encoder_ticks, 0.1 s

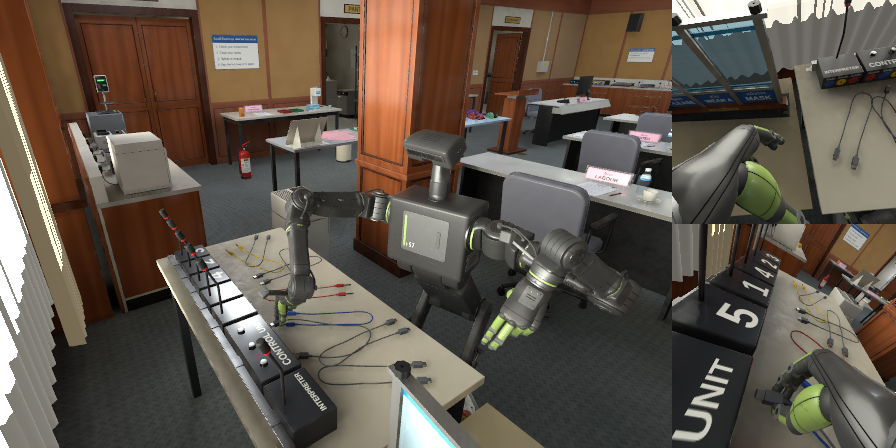R joints 105 24 -132 83 -84 95 -5, 496 -280 845, 12 -13 -98, -50 -86 5, 9, tips 14 35 124, 24 59 126, 6 58 125, -10 43 56, -22 42 51. L joints 70 76 -34 106 -78 102 -137, 380 344 1078, -33 -36 -87, -93 -1 36, 96, tips 15 12 123, 23 -106 124, 6 -106 125, -10 -40 66, -21 -39 60. Torso joints 364. Base. Camera 1167 526 1642, -70 -59 -40, -64 76 0
3239,2316,541,2992,1091,3129,1993,9,14,35,124,24,59,126,6,58,125,-10,43,56,-22,42,51,2844,2915,1658,3255,1155,3212,487,96,15,12,123,23,-106,124,6,-106,125,-10,-40,66,-21,-39,60,364,0,0,2048

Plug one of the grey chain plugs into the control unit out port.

3229,2306,543,2947,1087,3130,1962,0,17,54,118,22,48,123,6,51,122,-10,42,56,-21,41,51,2844,2915,1658,3256,1155,3212,487,96,15,12,123,23,-106,124,5,-106,125,-10,-40,66,-21,-39,60,364,0,0,2048
